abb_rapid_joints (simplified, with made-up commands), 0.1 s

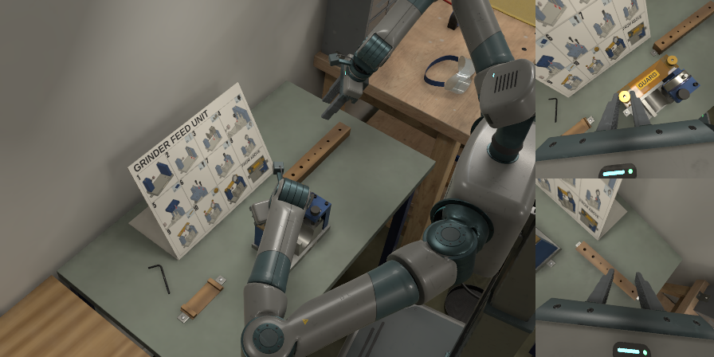R joints 126 45 -122 133 -100 65 63, 543 -206 188, 39 3 -92, 39 -91 14, 49. L joints 80 61 -75 137 -105 75 37, 515 206 145, 36 -31 -88, -64 -77 0, 24. Torso joints 725. Camera 72 1131 1487, 28 -59 -76, -88 -48 4
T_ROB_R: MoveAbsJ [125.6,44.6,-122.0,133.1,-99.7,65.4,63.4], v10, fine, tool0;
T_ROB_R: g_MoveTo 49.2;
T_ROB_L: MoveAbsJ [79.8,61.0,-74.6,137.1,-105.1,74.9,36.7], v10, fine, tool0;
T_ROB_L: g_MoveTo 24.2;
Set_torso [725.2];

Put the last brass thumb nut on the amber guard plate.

T_ROB_L: MoveAbsJ [79.5,60.9,-74.7,137.0,-105.5,74.8,36.7], v20, fine, tool0;
T_ROB_L: g_MoveTo 0.0;
